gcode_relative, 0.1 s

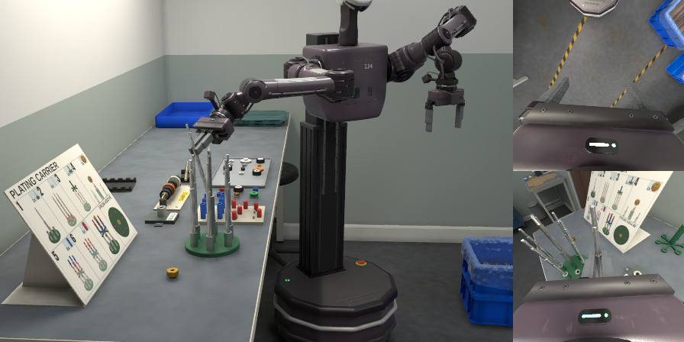R 412 -739 230, 45 -76 -46, -87 -48 -7, 10. L 506 77 231, 0 0 -100, 0 100 0, 110. Base. Camera 2021 -1296 659, -87 40 -28, 42 91 -1

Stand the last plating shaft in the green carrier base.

T1 G91 G1 X8.4 Y3.1 Z0.8 A-0.4 B1.1 C1.4 S0.0
